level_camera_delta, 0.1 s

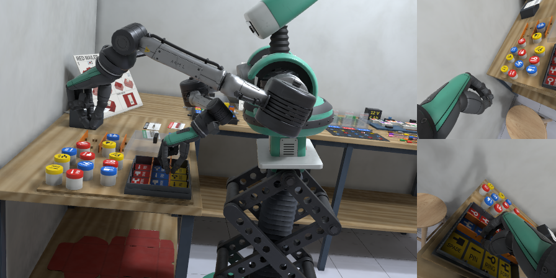R -57 436 1129, -9 100 0, -99 -9 -6, 0, tips 15 39 124, 23 52 125, 6 53 125, -10 43 56, -22 42 51. L -229 252 884, -1 100 0, 86 1 -51, 0, tips 16 -42 124, 24 -51 125, 7 -51 125, -10 -41 60, -22 -40 54. Camera 1298, 4 28 96, 99 -13 0

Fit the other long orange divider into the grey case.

R500500500t502513495i499493497m499494497r500500500l500500500 L500500500t501497499i499502499m499502499r500500499l501500500
